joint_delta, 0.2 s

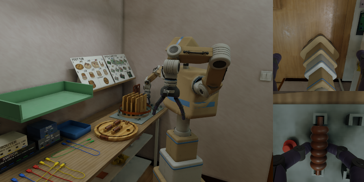R joints 90 105 -140 59 -36 10 -76, 8 -805 35, -3 -26 -96, -68 71 -17, 22, tips 0 -19 146, 0 20 146. L joints 157 44 -142 105 -84 41 -88, 335 400 376, 0 0 -100, 77 -64 0, 126, tips 0 75 146, 0 -74 147. Torso joints 556. Base. Camera 766 1233 716, -29 -93 -24, -95 30 2

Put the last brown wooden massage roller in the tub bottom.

R410557676569420465461485t500515494i500478492 L501501500500500500499500 B500500500
